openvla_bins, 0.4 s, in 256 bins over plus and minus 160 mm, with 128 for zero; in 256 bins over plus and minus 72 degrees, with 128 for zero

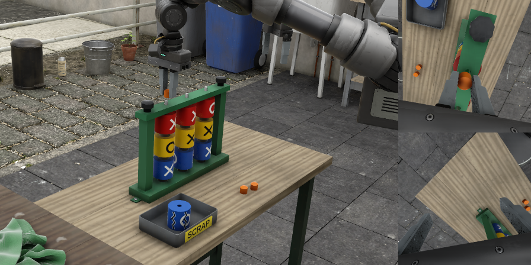R 245 -252 1835, -6 92 38, 39 38 -84, 110. L -84 -110 1525, -6 92 39, -79 -28 55, 21. Base. Camera 783, 6 -92 -38

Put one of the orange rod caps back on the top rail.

128 128 128 128 128 128 254 126 128 129 128 128 128 22 128 128 128
